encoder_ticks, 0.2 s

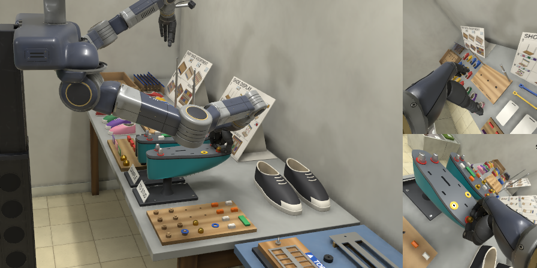R joints 17 75 -76 47 109 -84 -83, 554 -38 151, -2 5 -100, -33 94 5, 10, tips 17 29 106, 17 65 108, 6 43 74, -10 40 65, -22 39 59. L joints 56 100 -57 54 44 -104 53, 540 559 429, -1 0 -100, -34 -94 0, 96, tips 15 12 123, 21 -106 124, 4 -106 125, -13 -107 122, -28 -104 102. Torso joints 643. Base. Camera -43 -1451 753, 33 88 -33, 94 -33 6
2237,2898,1187,2583,3286,1096,1104,10,17,29,106,17,65,108,6,43,74,-10,40,65,-22,39,59,2687,3188,1398,2665,2544,868,2654,96,15,12,123,21,-106,124,4,-106,125,-13,-107,122,-28,-104,102,643,0,0,2048

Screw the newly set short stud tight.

2113,2941,1174,2381,3316,942,856,10,17,29,107,18,64,108,6,44,74,-10,40,66,-21,39,59,2689,3186,1398,2669,2544,867,2656,96,15,12,123,21,-106,124,4,-106,125,-13,-107,122,-28,-104,102,645,0,0,2048
